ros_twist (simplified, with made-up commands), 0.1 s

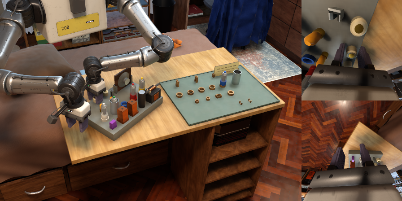R 579 -236 979, 0 0 -100, -87 -49 0, 42. L 310 -46 843, 0 0 -100, -95 -31 0, 37. Base. Camera 1488 -525 1829, -65 43 -62, 55 84 1

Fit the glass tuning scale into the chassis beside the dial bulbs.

right_twist: {linear: {x: 0.000, y: 0.000, z: 0.000}, angular: {x: 0.00, y: 0.00, z: 0.00}}
right_gripper: {position: 0.042}
left_twist: {linear: {x: 0.001, y: 0.000, z: 0.110}, angular: {x: 0.00, y: 0.00, z: 0.00}}
left_gripper: {position: 0.037}
cmd_vel: {linear: {x: 0.000, y: 0.000}, angular: {z: 0.00}}
